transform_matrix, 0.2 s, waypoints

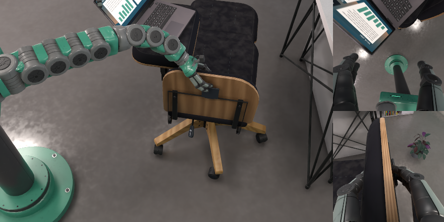R 982 -61 796, 63 -35 -69, -44 -90 6, 54, tips 0 -53 149, 12 11 148, -12 24 151. L 593 282 1048, 0 0 -100, 11 -99 0, 126, tips 0 75 145, 12 -74 147, -12 -74 147. Camera 642 -997 1989, 10 57 -82, 98 -19 -1
right matrix: 0.639 -0.436 0.633 0.982 -0.265 -0.898 -0.351 -0.061 0.722 0.057 -0.690 0.796; gripper: 0.054; thumb: 0.000 -0.053 0.149; index: 0.012 0.011 0.148; middle: -0.012 0.024 0.151
left matrix: 0.994 0.109 0.003 0.593 0.109 -0.994 -0.003 0.282 0.003 0.004 -1.000 1.048; gripper: 0.126; thumb: 0.000 0.075 0.145; index: 0.012 -0.074 0.147; middle: -0.012 -0.074 0.147

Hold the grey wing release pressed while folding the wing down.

right matrix: 0.596 -0.435 0.675 0.964 -0.379 -0.894 -0.241 -0.107 0.708 -0.112 -0.697 0.787; gripper: 0.039; thumb: 0.000 -0.029 0.149; index: 0.012 -0.004 0.142; middle: -0.012 0.012 0.148
left matrix: 0.995 0.096 0.002 0.593 0.096 -0.995 -0.002 0.282 0.002 0.002 -1.000 1.049
